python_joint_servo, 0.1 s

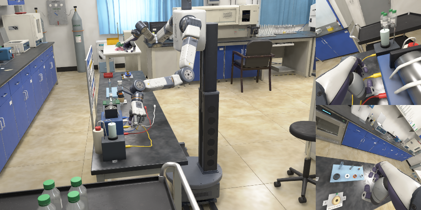R joints 31 54 -29 138 32 -115 78, 437 -288 333, 0 0 -100, 84 -55 0, 12, tips 17 28 107, 18 66 108, 6 44 74, -10 40 66, -21 39 60. L joints 15 31 15 67 -12 -69 93, 511 660 95, 34 9 -94, 23 -97 -1, 13, tips 17 -28 107, 17 -67 108, 6 -44 74, -10 -40 66, -22 -39 60. Torso joints 907. Base. Camera 584 2206 725, -13 -94 -32, -99 15 -3
right.servo_j([0.549, 0.934, -0.515, 2.416, 0.564, -2.007, 1.357])
right.gripper.move(0.012)
right.move_thumb(0.017, 0.028, 0.107)
right.move_index(0.018, 0.066, 0.108)
right.move_middle(0.006, 0.044, 0.074)
right.move_ring(-0.010, 0.040, 0.066)
right.move_little(-0.021, 0.039, 0.060)
left.servo_j([0.265, 0.533, 0.258, 1.171, -0.211, -1.198, 1.627])
left.gripper.move(0.013)
left.move_thumb(0.017, -0.028, 0.107)
left.move_index(0.017, -0.067, 0.108)
left.move_middle(0.006, -0.044, 0.074)
left.move_ring(-0.010, -0.040, 0.066)
left.move_little(-0.022, -0.039, 0.060)
torso.move(0.907)
base.move(0.000, 0.000, 0.000)

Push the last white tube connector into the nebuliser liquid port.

right.servo_j([0.547, 0.936, -0.513, 2.418, 0.565, -2.007, 1.357])
right.move_middle(0.007, 0.044, 0.074)
right.move_ring(-0.010, 0.040, 0.065)
right.move_little(-0.021, 0.039, 0.059)
left.servo_j([0.135, 0.541, 0.315, 1.384, -0.148, -1.278, 1.567])
left.gripper.move(0.012)
left.move_thumb(0.017, -0.027, 0.107)
left.move_index(0.018, -0.067, 0.108)
left.move_little(-0.021, -0.039, 0.060)
